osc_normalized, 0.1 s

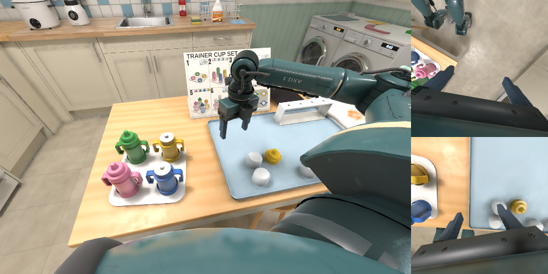R 392 -336 156, -1 1 -100, -4 -100 -1, 77. L 262 361 372, 0 0 -100, 0 100 0, 110. Base. Head -32 45. Camera 98 -43 530, 60 -37 -71, -53 -85 0

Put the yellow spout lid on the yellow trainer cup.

[-0.092, -0.145, -0.033, 0.001, -0.004, 0.165, -0.41, 0.000, 0.000, 0.000, 0.000, 0.000, 0.000, -1.00, 0.000, 0.000, 0.000, 0.000, 0.000]
